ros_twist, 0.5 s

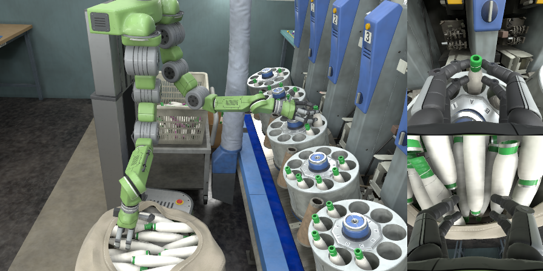R 81 -507 620, -18 -3 -98, 14 -99 0, 56, tips 18 -36 147, 18 37 146, -18 37 146, -18 -36 147. L 767 41 940, 100 1 -8, 1 -100 -6, 13, tips 18 15 145, 18 -14 144, -18 -18 146, -18 20 146. Base. Camera 464 -1323 1566, -12 86 -50, 99 15 3

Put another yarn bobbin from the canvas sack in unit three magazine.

right_twist: {linear: {x: -0.013, y: -0.006, z: -0.069}, angular: {x: -0.01, y: -0.02, z: -0.02}}
right_gripper: {position: 0.029}
right_thumb: {thumb_x: 0.000, thumb_y: 0.020, thumb_z: -0.004}
right_index: {index_x: 0.000, index_y: -0.028, index_z: -0.004}
right_middle: {middle_x: 0.000, middle_y: -0.024, middle_z: -0.004}
right_ring: {ring_x: 0.000, ring_y: 0.026, ring_z: -0.004}
left_twist: {linear: {x: 0.000, y: 0.002, z: 0.000}, angular: {x: 0.00, y: 0.00, z: 0.00}}
left_gripper: {position: 0.019}
left_thumb: {thumb_x: 0.000, thumb_y: 0.016, thumb_z: 0.005}
left_index: {index_x: 0.000, index_y: -0.022, index_z: 0.007}
left_middle: {middle_x: 0.000, middle_y: -0.029, middle_z: 0.009}
left_ring: {ring_x: 0.000, ring_y: 0.031, ring_z: 0.009}
cmd_vel: {linear: {x: 0.000, y: 0.000}, angular: {z: 0.000}}
